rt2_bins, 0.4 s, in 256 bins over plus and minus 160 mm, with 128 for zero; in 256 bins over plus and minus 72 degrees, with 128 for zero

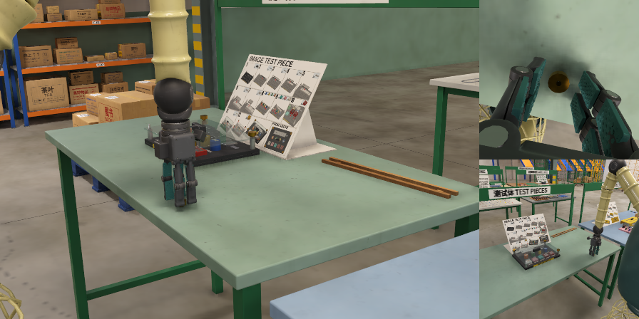R 487 -297 30, 0 0 -100, -25 -97 0, 44. Base. Camera -302 -1289 466, 68 68 -27, 70 -71 -3

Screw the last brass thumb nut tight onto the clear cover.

0 128 128 123 128 128 128 155 128 128 128
